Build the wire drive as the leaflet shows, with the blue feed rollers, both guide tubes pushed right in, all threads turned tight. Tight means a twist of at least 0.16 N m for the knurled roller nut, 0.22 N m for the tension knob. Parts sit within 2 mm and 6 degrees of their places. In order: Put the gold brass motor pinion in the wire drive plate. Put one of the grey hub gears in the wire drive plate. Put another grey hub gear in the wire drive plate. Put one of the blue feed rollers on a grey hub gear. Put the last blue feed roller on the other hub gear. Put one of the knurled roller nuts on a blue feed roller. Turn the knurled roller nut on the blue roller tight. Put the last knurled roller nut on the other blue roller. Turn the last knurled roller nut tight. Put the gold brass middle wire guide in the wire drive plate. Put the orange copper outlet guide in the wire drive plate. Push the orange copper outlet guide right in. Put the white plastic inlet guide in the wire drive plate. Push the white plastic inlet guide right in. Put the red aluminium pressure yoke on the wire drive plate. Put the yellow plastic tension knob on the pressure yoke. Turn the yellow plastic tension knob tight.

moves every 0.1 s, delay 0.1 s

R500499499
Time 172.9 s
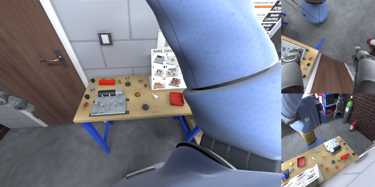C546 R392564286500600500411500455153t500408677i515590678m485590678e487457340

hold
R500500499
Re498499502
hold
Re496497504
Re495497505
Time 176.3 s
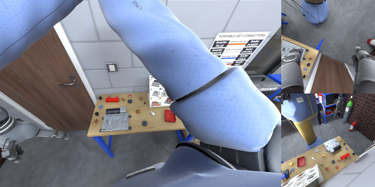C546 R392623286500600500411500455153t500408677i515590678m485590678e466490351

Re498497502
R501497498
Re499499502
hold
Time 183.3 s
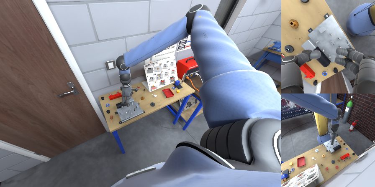C546 R477670393500600499483499401044t500466659i515533659m485533659e570528395

R533515540501490500500e536525497
R533517539501490500500
R533515540501490500500
R531516538501490499500e522516497
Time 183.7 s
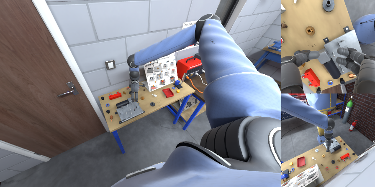C546 R489676409499600499496499400047t500465658i515534660m485534660e581535394

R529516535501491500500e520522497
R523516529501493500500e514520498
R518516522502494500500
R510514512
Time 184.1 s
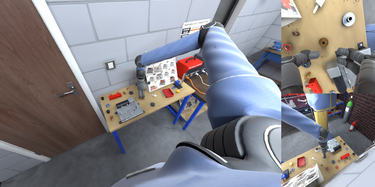C546 R500683424500600499509499400047t500465658i515534660m485534660e589542393

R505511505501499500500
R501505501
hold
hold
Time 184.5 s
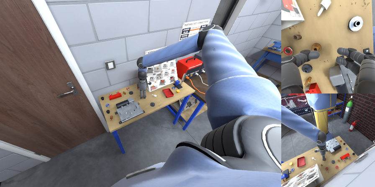C546 R502688426500600500511500401047t500465658i515534660m485534660e590545393

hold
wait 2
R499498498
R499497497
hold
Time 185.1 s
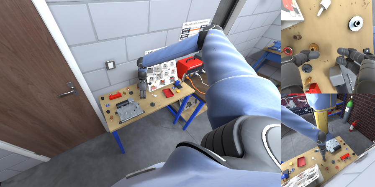C546 R502688426500600500511500401047t500465658i515534660m485534660e590545393

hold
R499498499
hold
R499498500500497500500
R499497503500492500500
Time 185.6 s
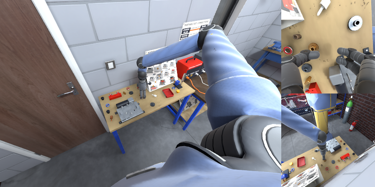C546 R502687426500600500511500401047t500465658i515534660m485534660e590545393

R498496506500486500500
R496495510500480500500e494501502
R495495514501474500500e494505502
R495494517501469500500e489502503
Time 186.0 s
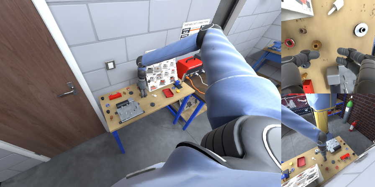C546 R501686430500600500535500406047t500465658i515534660m485534660e588544393

R495494518500466499500
R495494518500468500500
R496498515500472500500e490505503
R497502511501477500500e495512502
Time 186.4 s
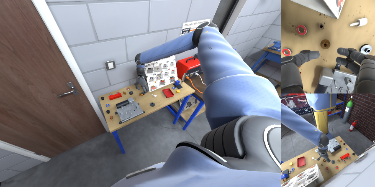C546 R499685438500600500574500433047t500465658i515534660m485534660e583542394

R498506507501484500500e495513502
R499509503500492500500e494510502
R499508501
R499504499501500500500
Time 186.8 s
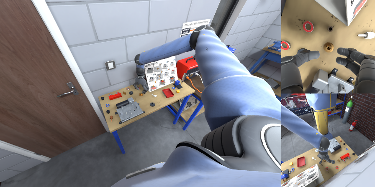C546 R498689441500600499586500449047t500465658i515534660m485534660e581546395

R500499499501500500500
hold
hold
R499506499500497500500
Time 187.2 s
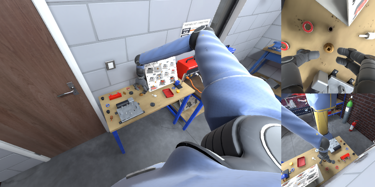C546 R499689441500600500586500449047t500465658i515534660m485534660e580546395

R499515499500494500500
R500521499500494500500
R500522498501495500500
R500517498
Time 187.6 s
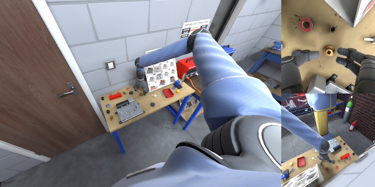C546 R499697441500600500589500455047t500465658i515534660m485534660e579550396

R500511498t500503500i500496500m500496500
R500505499t500504500i500495500m500495500
Rt500503500
Rt500506500i500495500m500495500
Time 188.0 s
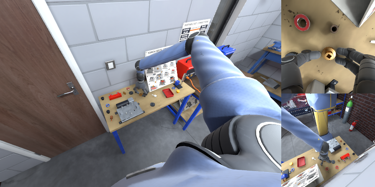C546 R499701441500600500590500457041t500468658i515531660m485531660e577553396

Ri500495500m500495500
hold
Rt500502500i500495500m500501500
Rt500501499i500498499m500498499
Rt500507496i500493497m500493497
Rt500510495i500491496m500490497
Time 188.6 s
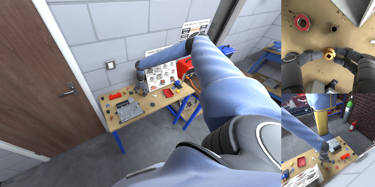C546 R499701441500600500590500457032t500473658i515526660m485527660e577553396

Rt500508496i500492496m500492497
Rt500509496i500491496m500491497
hold
Rt500511495i500489495m500488496
Rt500512495i500488495
R499497499
R499491498t500514494i500487494m500486495
R499483497t500515493i500486494m500486494
R498477492500500500500t500517492i500485494m500485494
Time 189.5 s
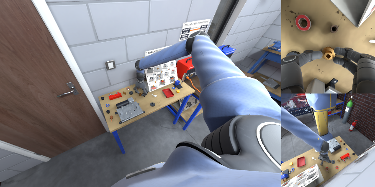C546 R499699441500600501590500457031t500472659i515525660m485526660e578552396

R495476484t500517491i500485493e504486499
R492478473t500518491
R489480464m500485493
R488482456
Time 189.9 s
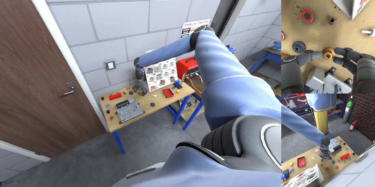C546 R496691433500600501590500457031t500472659i515525660m485526660e581547395

R486481452
R485482449
R485483448
R484484449499501500500e492494501
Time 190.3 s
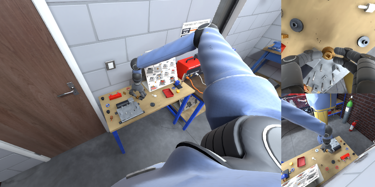C546 R490683410500600501590501456031t500472659i515525660m485526660e583543394

R483485448
R483486448
R484488449
R486489454499500499500
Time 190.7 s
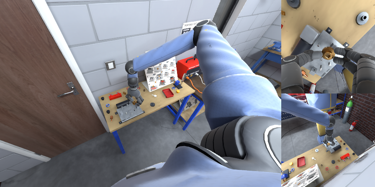C546 R484678391500600501590501456031t500472660i515525660m485526660e580541395

R487491459e483498503
R489495466e487498503
R492501474
R495506484
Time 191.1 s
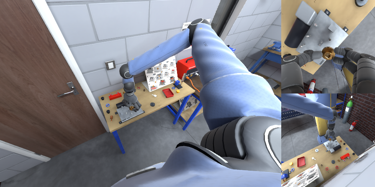C546 R479676375500600501590500456031t500472660i515525660m485526660e572540397

R498509491499500500500
R499504497
hold
hold
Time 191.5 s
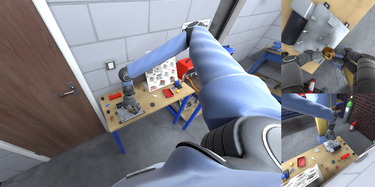C546 R479679373500600500590500456031t500472660i515525660m485526660e570542397

hold
R500503499500501501500
R500507501501502502500
R500509502502502502500
R500509502502502502500
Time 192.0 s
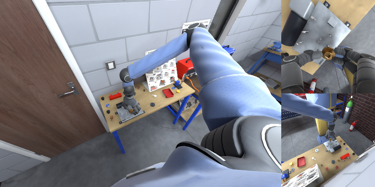C546 R479681373499600500589501454031t500472660i515525660m485526660e572544397

R500512501
R500514500
R499512498
R499507498
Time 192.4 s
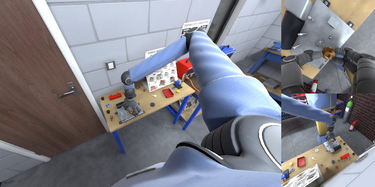C546 R479687374497600501588503453031t500472660i515525660m485526660e572548397

R499503499
R500503499e500503500
R500505499e500503500
R499506498e500505500
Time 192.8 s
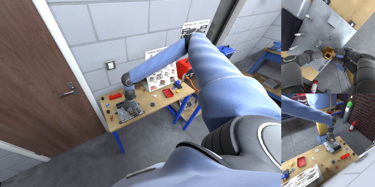C546 R479690374497600502588503453031t500472660i515525660m485525660e571550397

R499506498e501507500
R499505498e501506500
R499504498e501505500
R499503498e501504500
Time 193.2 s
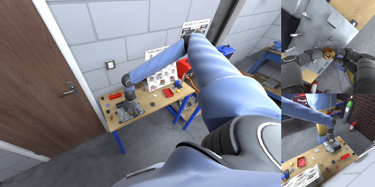C546 R479692374497600502588503453031t500472660i515525660m485526660e571551397

Re501503500
hold
hold
hold
